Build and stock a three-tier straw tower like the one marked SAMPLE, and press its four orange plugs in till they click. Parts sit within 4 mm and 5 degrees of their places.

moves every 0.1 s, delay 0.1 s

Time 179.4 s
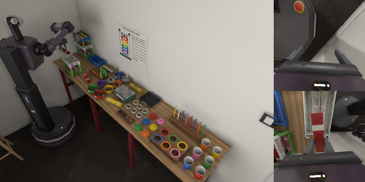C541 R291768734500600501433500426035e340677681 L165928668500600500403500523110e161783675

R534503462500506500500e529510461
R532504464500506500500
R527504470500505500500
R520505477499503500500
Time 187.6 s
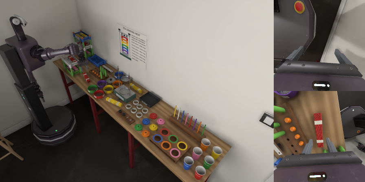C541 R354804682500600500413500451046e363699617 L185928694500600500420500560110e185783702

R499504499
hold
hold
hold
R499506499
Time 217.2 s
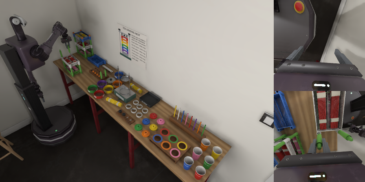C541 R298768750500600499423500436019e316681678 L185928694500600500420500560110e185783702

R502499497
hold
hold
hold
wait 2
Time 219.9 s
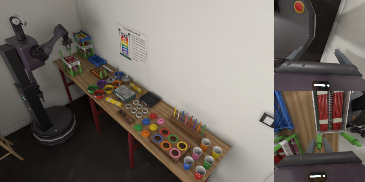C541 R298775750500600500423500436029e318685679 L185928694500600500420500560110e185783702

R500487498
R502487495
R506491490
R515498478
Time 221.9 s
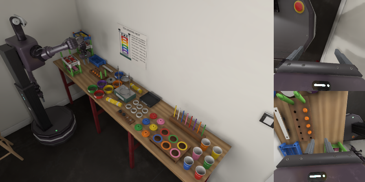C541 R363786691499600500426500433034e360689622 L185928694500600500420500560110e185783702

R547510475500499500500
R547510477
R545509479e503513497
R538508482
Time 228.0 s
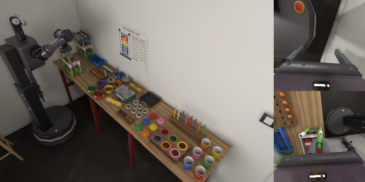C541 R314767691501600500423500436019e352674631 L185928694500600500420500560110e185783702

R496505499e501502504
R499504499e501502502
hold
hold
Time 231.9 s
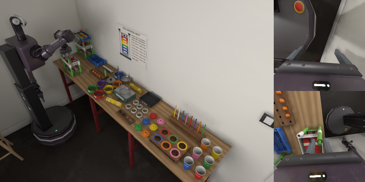C541 R314768691500600500423500436029e352675632 L185928694500600500420500560110e185783702

R543478495e497489473
R551492494e502501477
R553503494500499500500e506508483
R553511494e507511488
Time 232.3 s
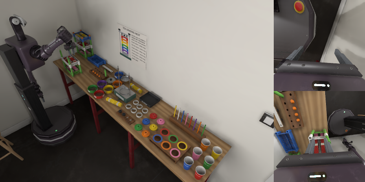C541 R330758690500600501424500436034e351671620 L185928694500600500420500560110e185783702

R552515494e506510493
R551518494e508515497
R550519495500499499500
R549521495
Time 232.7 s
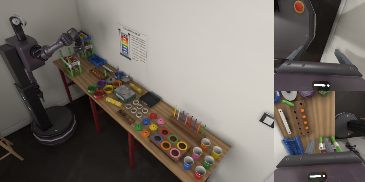C541 R354764688499600501424500435034e355676616 L185928694500600500420500560110e185783702

R549522495500499499500
R548524495
R548524495e509522510
R547525495500499499500e509524513
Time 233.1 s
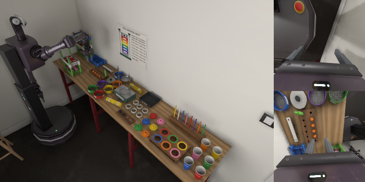C541 R376774687499600500425500434034e358682617 L185928694500600500420500560110e185783702

R547526495e507524516
R545525496e506525519
R542524496e505526522
R535521497e502521523
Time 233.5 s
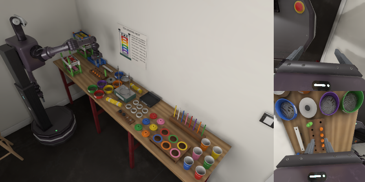C541 R397786685499600500426500433034e361693623 L185928694500600500420500560110e185783702

R527517498500499499500e500518522
R518510499e500516516
R510505500e499509512
R504502499
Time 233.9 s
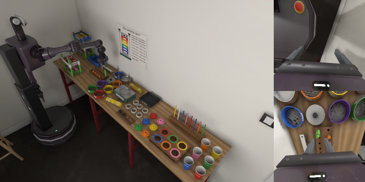C541 R410793684500600500426500432034e361701631 L185928694500600500420500560110e185783702

hold
hold
R498499500
hold
hold
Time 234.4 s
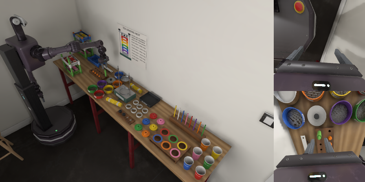C541 R411794684500600500426500432034e361702632 L185928694500600500420500560110e184783702

R497499500
R497498500
hold
hold
hold
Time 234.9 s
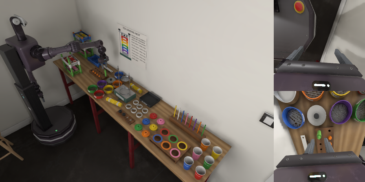C541 R411794684500600500426500432034e361701632 L185928694500600500420500560110e185783702

R499506500
R499513501500499501500
R498520501
R499524500e502519506
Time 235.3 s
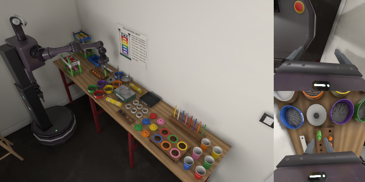C541 R411798684499600500427499432034e361703633 L185928694500600500420500560110e185783702

R499525499
R499522498
R498515499
R498508500
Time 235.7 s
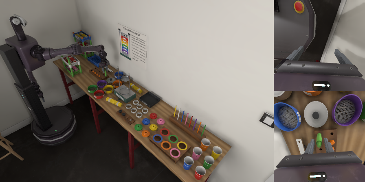C541 R411809684499600500427499432034e361710635 L185928694500600500420500560110e185783702

R499503500
R499500500
hold
R499499499500500499466
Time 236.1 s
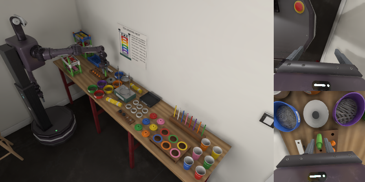C541 R411810684499600500427499432034e361712636 L185928694500600500420500560110e185783702

hold
hold
R498498500
hold
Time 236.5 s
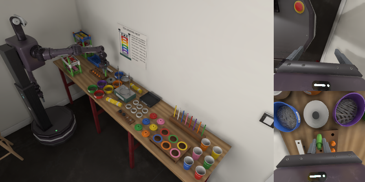C541 R411810684500600500427500432019e361712636 L185928694500600500420500560110e185783702

hold
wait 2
R499491499
R499482499
R498478499
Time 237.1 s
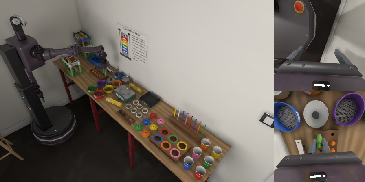C541 R411809684500600500427500432019e361711635 L185928694500600500420500560110e185783702

R496478499
R489480501500501500500
R480482503500503500500
R467480504500506500500
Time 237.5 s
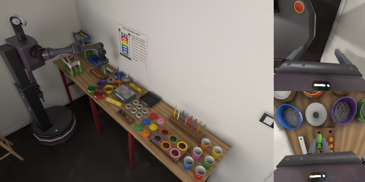C541 R409800685500600500427500432019e362706632 L185928694500600500420500560110e185783702

R457476506500509501500
R452474507500509501500
R452474508500509500500e498483489
R452474508500509500500e497480493
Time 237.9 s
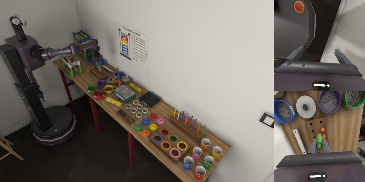C541 R392791687500600500419500441019e363701622 L185928694500600500420500560110e185783702

R451475507500509501500e496480497
R451476507500509501500e496483500
R451476507500510501500e494479503
R453477508500509500500e493477506
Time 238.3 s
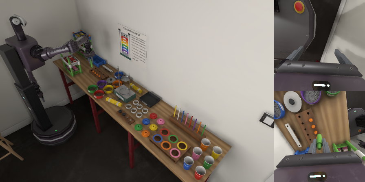C541 R372780690500600500412500453019e361693619 L185928694500600500420500560110e185783702

R456478507500508500500e493480507
R462482506500507501500e493483508
R470486504500506501500e492482508
R480490502500504501500e494487506
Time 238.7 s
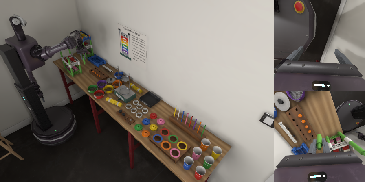C541 R353771693500600500407500464019e358684621 L185928694500600500420500560110e185783702

R488494501500502500500
R494497501500501500500
hold
hold
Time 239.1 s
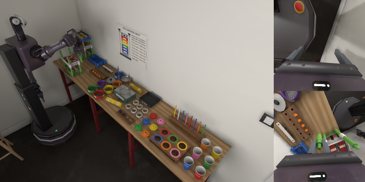C541 R347768694500600500405500468019e356680622 L185928694500600500420500560110e185783702

hold
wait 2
R500499498
hold
hold
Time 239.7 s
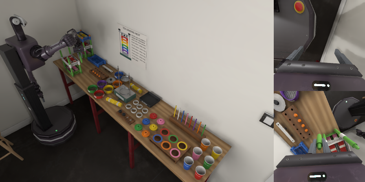C541 R347768694500600500405500468019e357680622 L185928694500600500420500560110e185783702

hold
B500497504
B501487515
B503473531
B505460546
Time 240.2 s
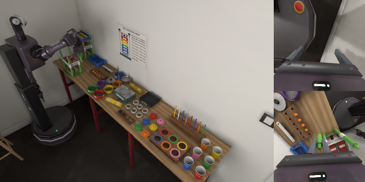C541 R347768695500600500406500466019e359680623 L186928692500600500419500558110e185783700

B506451557
B507446563
B507444565
R498499501 B507447563
